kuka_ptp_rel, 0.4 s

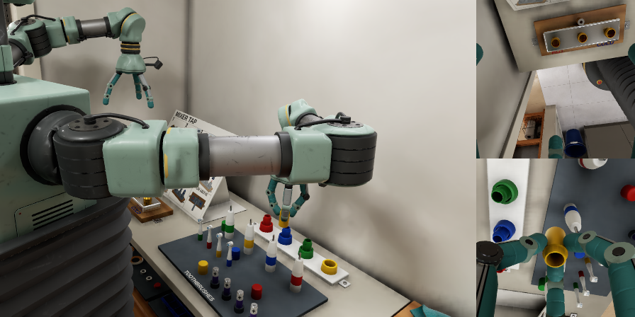R joints 97 58 -99 101 -120 104 48, 488 -341 165, 0 0 -100, -79 61 0, 20, tips 0 -18 146, 15 9 146, -16 9 146. L joints 114 35 -100 71 -116 124 -98, 576 271 338, 0 0 -100, 0 -100 0, 142, tips 0 82 147, 71 -41 147, -71 -41 147. Torso joints 376. Base. Camera -285 -644 593, 81 47 -34, 52 -85 7

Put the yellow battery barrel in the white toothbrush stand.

R: PTP_REL {A1 -6.23, A2 -1.11, A3 -0.44, A4 -17.42, A5 2.35, A6 -7.08, A7 -12.96}
R: GRIP(4.6)
R: SET_thumb({thumb_x 0.0, thumb_y 1.1, thumb_z -0.1})
R: SET_middle({middle_x 1.0, middle_y -0.5, middle_z -1.0})
L: PTP_REL {A1 0.02, A2 0.06, A3 0.02, A4 0.10, A5 0.00, A6 0.00, A7 0.04}
